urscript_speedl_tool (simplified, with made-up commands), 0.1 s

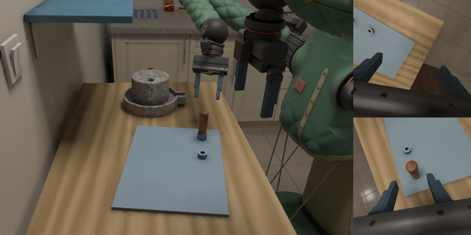R 111 426 905, -11 79 -61, -99 0 17, 56. L 158 268 565, 0 100 0, 24 0 -97, 110. Camera 571, 2 49 87, 100 -3 0

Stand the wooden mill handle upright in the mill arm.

right: speedl(in_tool([-0.010, 0.006, 0.107, 0.00, 0.00, 0.00]), a=5)
right: rq_move(125)
left: speedl(in_tool([0.000, 0.000, 0.000, 0.00, 0.00, 0.00]), a=5)
left: rq_move(0)
